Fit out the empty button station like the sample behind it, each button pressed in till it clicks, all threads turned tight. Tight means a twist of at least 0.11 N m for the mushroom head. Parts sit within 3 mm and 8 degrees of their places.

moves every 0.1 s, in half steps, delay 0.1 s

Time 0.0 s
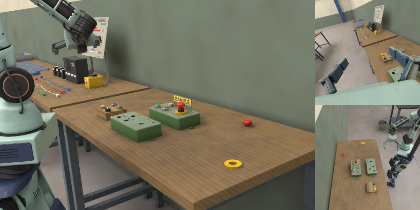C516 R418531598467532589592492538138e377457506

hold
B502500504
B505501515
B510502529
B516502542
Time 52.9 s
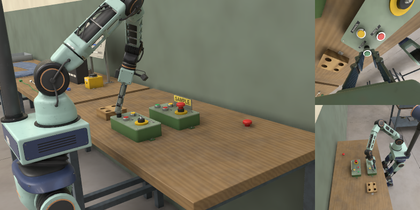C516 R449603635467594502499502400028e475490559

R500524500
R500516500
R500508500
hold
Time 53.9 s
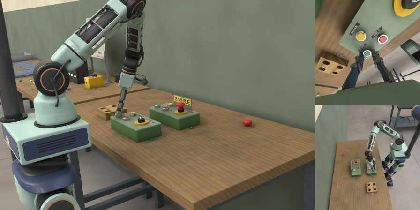C516 R449608635468595502499502400028e477492561

R495528502
R497514501
R500500500
R500496500
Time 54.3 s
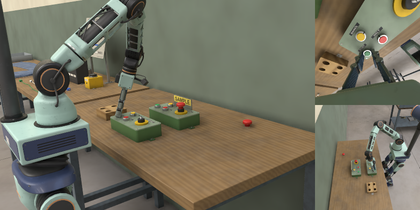C516 R449608635467595502499502400028e477492561

hold
hold
R499496502500500500516
hold
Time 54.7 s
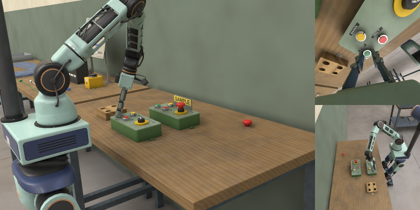C516 R449608635467595502499502400028e477492561

hold
hold
hold
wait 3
R501480498500500500518
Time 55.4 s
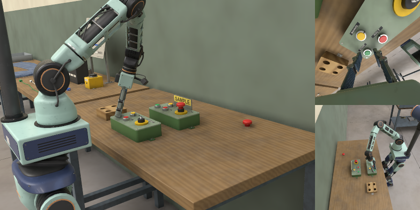C516 R449607635467595502499502400044e477492561

R505460498
R522444498500504500500
R543442495499510502500
R576456493499520502500
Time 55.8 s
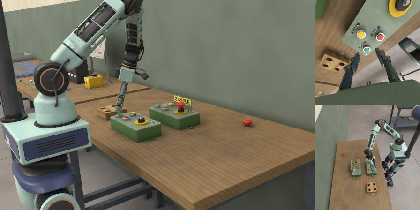C516 R451600635468595503498502400063e475488558

R601478488499532502500
R614494485500546504500
R614502485500556504500
R616502486501562503500
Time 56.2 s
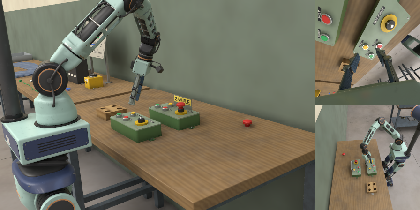C516 R472593632467594510475502403062e477487549

R616500486501564503500
R617500484501566503500
R616502486504568502500
R611502486504566502500
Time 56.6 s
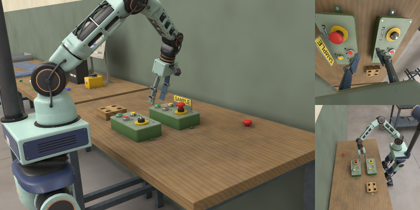C516 R494593629472593524437501422062e480488542

R614500485502566501500
R616500486503566499500
R611502486504566500500
R612500484504566500500
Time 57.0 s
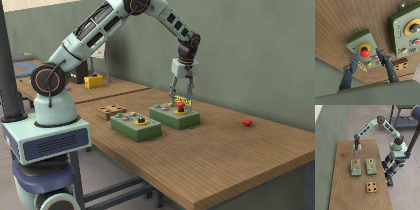C516 R523593625488592538405500469062e482489538

R613500487504566497500
R612500489504566497500
R612500489504568497500
R610502488504566497500
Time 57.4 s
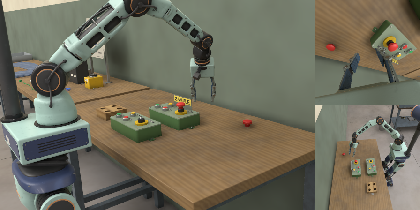C516 R548594622508590542402500520062e483491541

R610502488502566496500
R610504488502562496500
R609510490503556495500
R598534490500546496500
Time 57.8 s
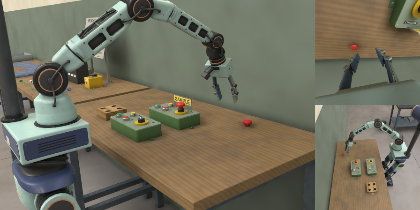C516 R572594619528589535423499564062e485497551

R575558494500534496500
R548570498500520496500
R525568500499510497500
R507552499
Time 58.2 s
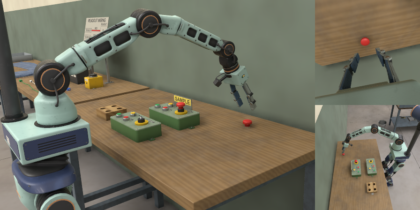C516 R590604617538589527443500582062e490512560

R501534498501502498500
R498516499
hold
hold
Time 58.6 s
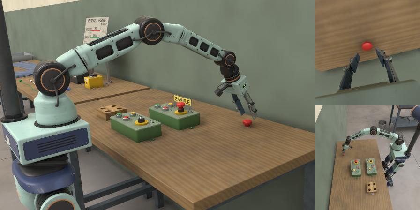C516 R591612616539588526445500583062e491517561

hold
hold
R496518503500500500494
R494534503500500500490
R494538503
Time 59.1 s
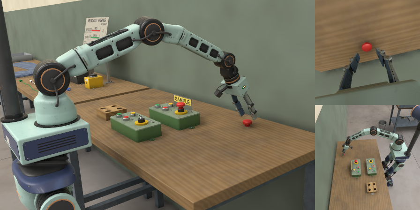C516 R590615617539588526445500583059e491517561

R499526502500500500493
R500514500
R500508500
R500504500
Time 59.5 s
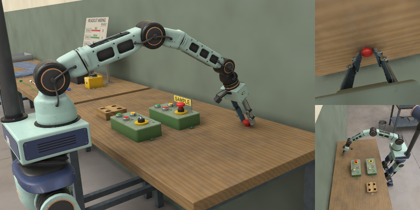C516 R590620617539588526445500583048e492520562

hold
R500500500500500500486
hold
hold
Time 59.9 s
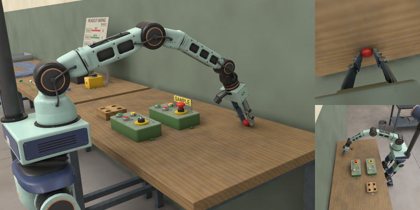C516 R590620617539588526445500583039e492521562

hold
hold
R500500500500500500494
hold
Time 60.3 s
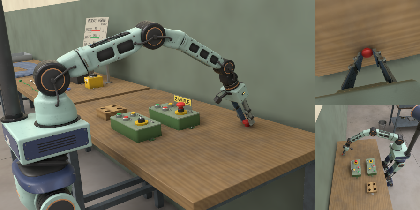C516 R590620617539588526445500583038e492520562

hold
R500480500
R498456499
R494426499500496500500
R485406499500490500500
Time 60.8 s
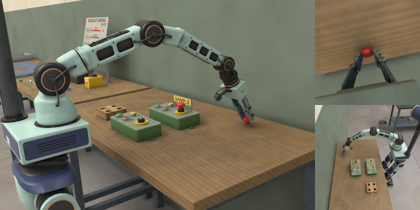C516 R590616617539588526445500583038e491517562

R469402495499484502500
R450414492499480502500
R426442491500474500500
R406474489499472502500
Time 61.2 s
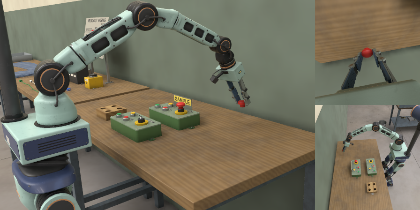C516 R583596616536588530436500577038e486501556

R395492490501470503500
R388500489501468503500
R385502487501466503500
R386500485499466502500
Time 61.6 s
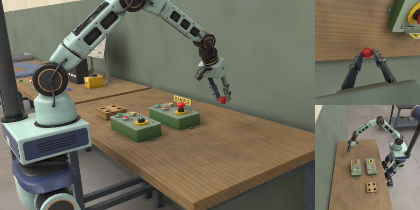C516 R561592614529588537421501561038e478486545

R385502487499466502500
R385502487501468503500
R388500489501468503500
R387500488500468504500
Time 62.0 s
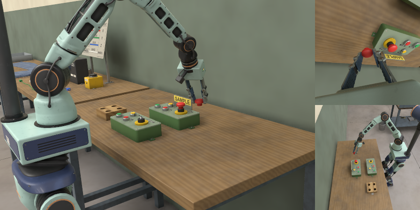C516 R536592611520588543408501540038e470477534

R385500487499466502500
R387500488499466502500
R388502489501468503500
R388502489501470503500
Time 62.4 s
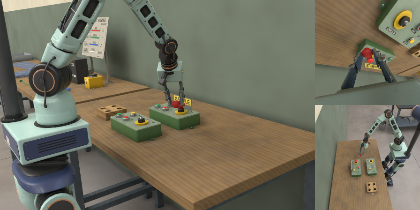C516 R514592609510588546402501519038e463472525

R391502488501474503500
R397502489501480503500
R410508491499488502500
R431512493499494502500
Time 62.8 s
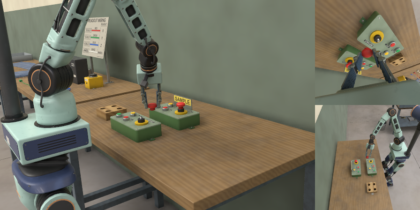C516 R486593606499588547400501497038e456468520

R457516496
R481518497
R494512499
hold
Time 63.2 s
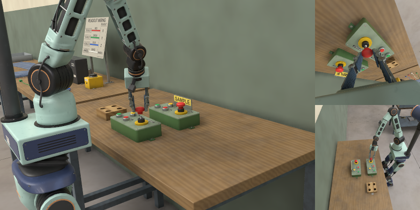C516 R476596605497588547400500494038e455467520

R500500500
hold
hold
R504502500
R506504501
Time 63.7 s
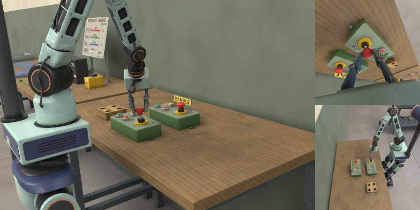C516 R476596605497588547400500494038e455467520

R504506500
R503508499
R500510500
R500510500
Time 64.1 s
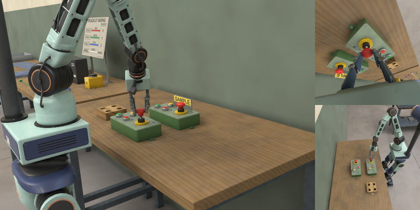C516 R477598605497588547400500494038e457468521

R500510500
R500510500
hold
hold
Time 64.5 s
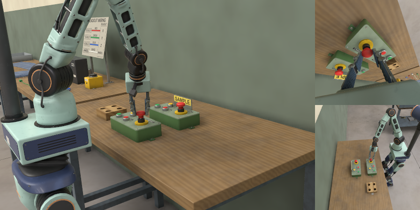C516 R477600605497588547400500494038e459469521

R500504500500500500513
hold
hold
hold
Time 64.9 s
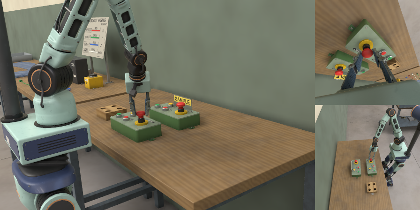C516 R477600605497588547400500494044e459469521

R500498500498496499500
R499500502488474489500
R497500501476452476500
R496500503471442474500
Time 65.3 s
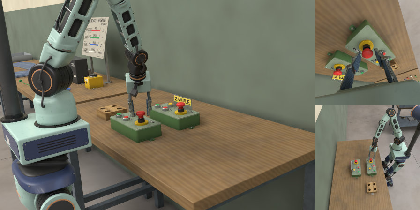C516 R477600605496590543401503486052e458468524

R499500502469440477500
R504500502469440482500
R505500503469438486500
R504500502468436488500
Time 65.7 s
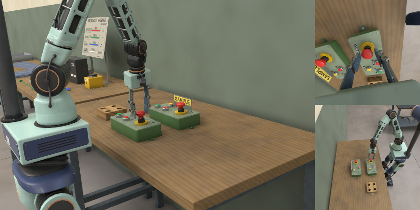C516 R476601606498598521419511442052e453466538

R504500502471442491500
R503498504482464495500e520516522
hold
R501500498500500500500
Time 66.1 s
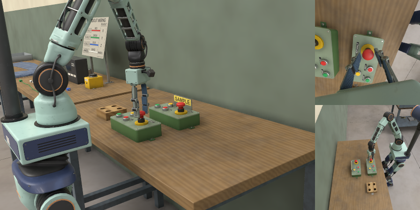C516 R477600606500600500449500414052e457469546

hold
R500502500500494500500
R500500500500460500500
R500500500499422502500
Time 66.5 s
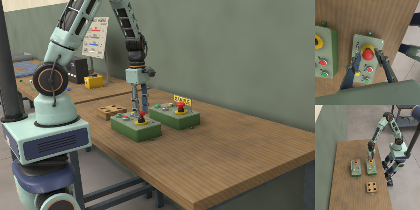C516 R477601606500600500451500413052e457470546

R499500502501404503500
R500500500502402501500
R500500500500402500500
R499500502500402500500
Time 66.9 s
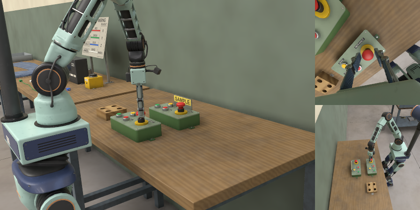C516 R477601606500600500514500401052e463472542

R500500500499404502500
R500500500499410502500
R502500501500446500500
R500500500500480500500
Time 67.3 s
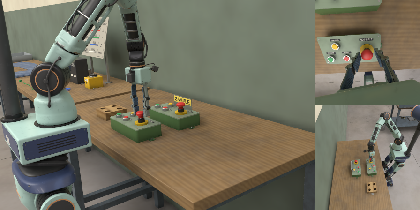C516 R477600606500600500576500435052e469477537

hold
R500502500502500501482
hold
R500500500500502500500
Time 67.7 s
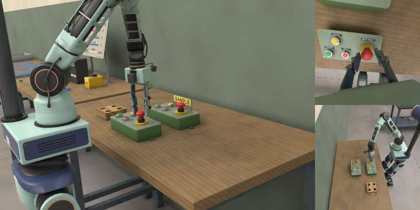C516 R477600606500600500582500443052e470477536

hold
hold
hold
R504498497498500499494
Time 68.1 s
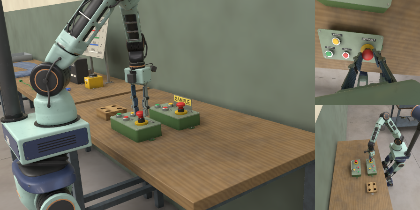C516 R476601607500600500582501442038e470477536

hold
hold
R504500497498546499500
R504500497498590499500
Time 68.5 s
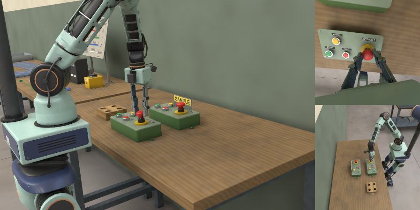C516 R476601607500600500582501442038e470477536

R502500496499606497500
R502500496499608497500
R501500498498608499500
R501500498498608499500
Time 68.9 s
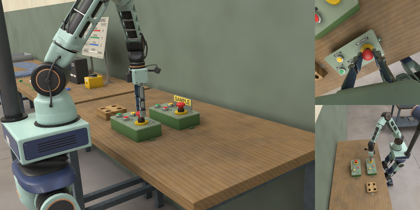C516 R476601606500600501532501405038e463473541

R501500498498606499500
R502500501498606499500
R502500501498608499500
R502500501498606499500
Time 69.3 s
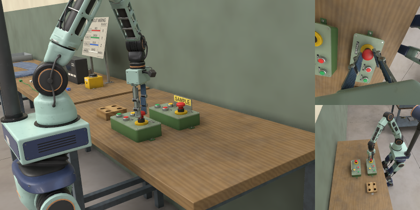C516 R476601606499600501445500417038e456469546

R501500503498604499500
R503500504498606499500
R503500504498606499500
R504500502498604499500
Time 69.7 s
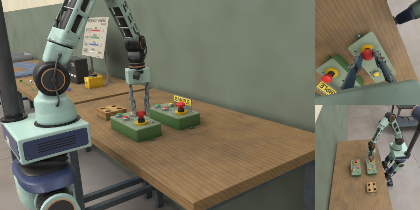C516 R476601606500600500401500483038e450467550

R505500503499604497500
R505500503499604497500
R505500503499606497500
R508500502499606497500e485498512
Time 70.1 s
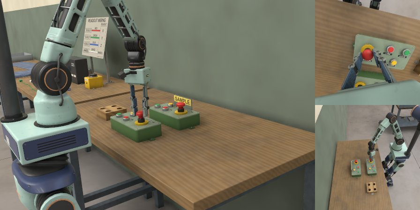C516 R476601606499600500414500550038e446466554

R508500502499606497500e487500511
R508500502499608497500
R509500500497604496500
R509500500497606496500
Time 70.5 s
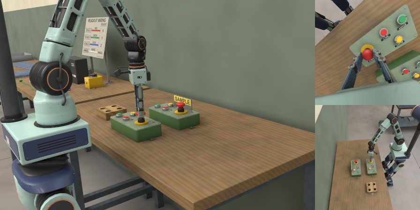C516 R476601606499600501487499599038e442466557

R507500499496606498500
R508500497496606498500
R508500497496606498500
R506500497496606498500
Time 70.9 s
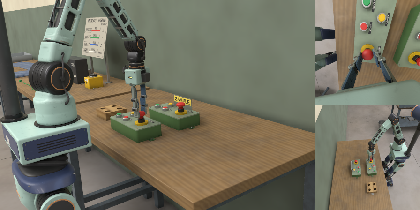C516 R476601607499600501562499578038e438466560

R506500497496606498500
R506500497496606500500
R505500494497606501500
R505500496498606499500
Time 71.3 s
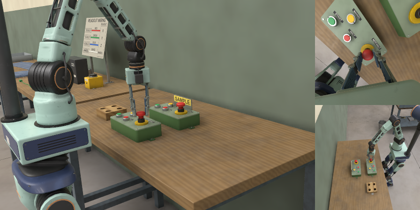C516 R476601607500600501600500508038e434466564

R503500495497604501500
R503500495497598501500e473506526
R503498495498560499500
R502498496498520499500
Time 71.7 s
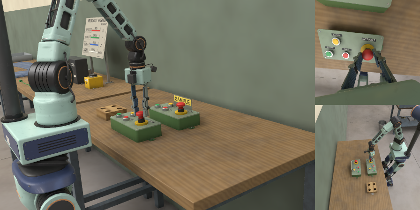C516 R476601607500600501576501436038e429467568

hold
hold
R502498496498500499515
hold
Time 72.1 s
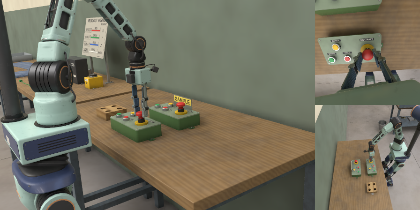C516 R476601607500600501570500429038e428467569

hold
hold
hold
R498502499
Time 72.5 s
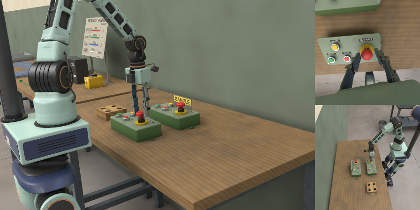C516 R477601606500600500570500428053e428467569

R498502499499474502500e495502506
R500500500499432502500
R500500500502404501500
R501500498502396501500
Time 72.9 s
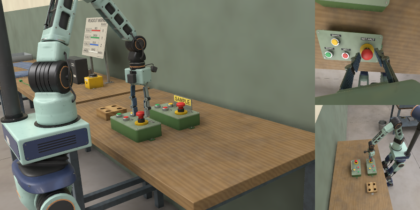C516 R476601606500600500580500440053e428468569

R500500500500394500500
R499500502500396500500
R500500500501394503500
R501500498501396503500
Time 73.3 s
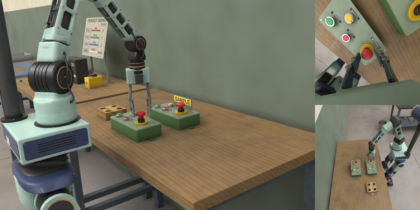C516 R476601606501600500597499525053e432467566

R500500500500394500500
R500500500500396500500
R500500500499396502500
R502500501501394503500
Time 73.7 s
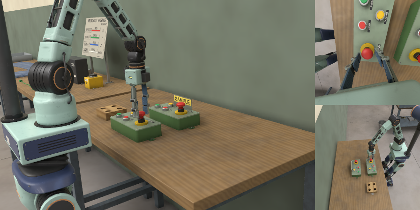C516 R476601606500600500549500587053e436466562

R500500500501394503500
R500500500500394500500
R500500500500394500500
R500500500499394502500
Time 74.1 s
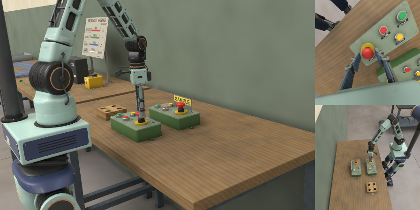C516 R477601606500600500471500596053e440466559

R500500500501396503500
R500500500501394503500
R500500500500394500500
R500500500500396500500
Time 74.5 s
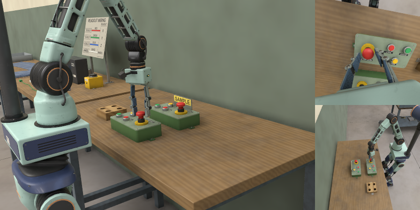C516 R477601606500600500410500544053e444466556

R500500500499396502500
R500500500501394503500
R500500500502394501500
R500500500500394500500
